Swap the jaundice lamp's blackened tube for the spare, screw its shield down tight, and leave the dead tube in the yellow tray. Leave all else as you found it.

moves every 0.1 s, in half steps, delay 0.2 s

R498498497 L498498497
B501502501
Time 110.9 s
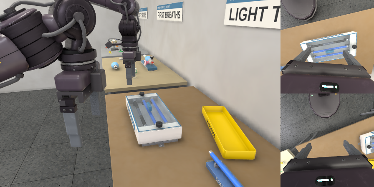C523 R469559339500600500509500600110e398538293 L487571453500600500509500600110e420477469

B504506503
R498500501 L498498501 B508512505
B512519507
B515526510
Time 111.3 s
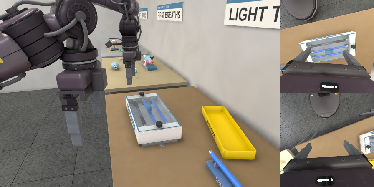C523 R470559340500600500508500600110e399538294 L488570454500600500509500600110e420477471

B518531512
B521536514
B524541516
B526545518
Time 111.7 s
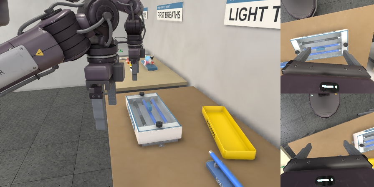C523 R479560355500600500505500600110e408538305 L493571470500600500506500600110e424477482

B528548519
B529550520
B531553521
B532554522
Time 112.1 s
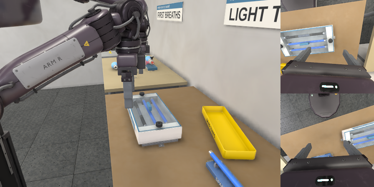C523 R492559380500600500500500600110e423538325 L499571496500600500500500600110e430477503

L496498497 B532555522
B532555522
B531554521
B530552521
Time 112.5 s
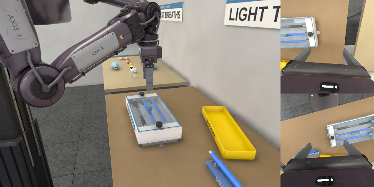C523 R505560411500600500493500600110e440538351 L505571527500600500493500600110e435477529

B529550520
B528547519
B526543517
B523539515
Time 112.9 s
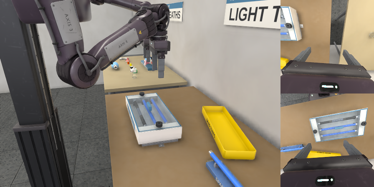C523 R516559441500600500486500599110e455538377 L508571556500600500487500599110e438477555

B520534514
B517529512
B514523509
B510517507
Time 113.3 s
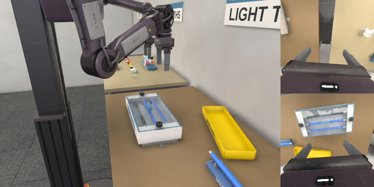C523 R522560463500600499482500598110e465538398 L509571578500600500482500598110e440477574

B507511505
B503505502
hold
hold
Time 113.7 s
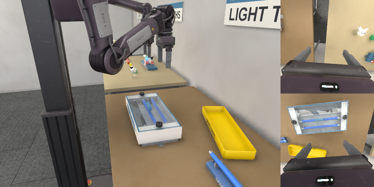C523 R525559472500600499480500598110e469538407 L509571587500600500480500598110e440477583

hold
hold
hold
E495500
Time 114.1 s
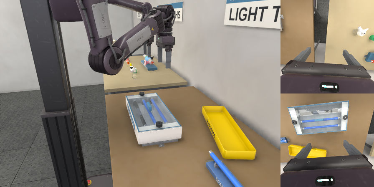C523 R524559471500600500480500598110e469538407 L509571586500600500481500598110e440477583

E477498
E447495
E414492
E385490
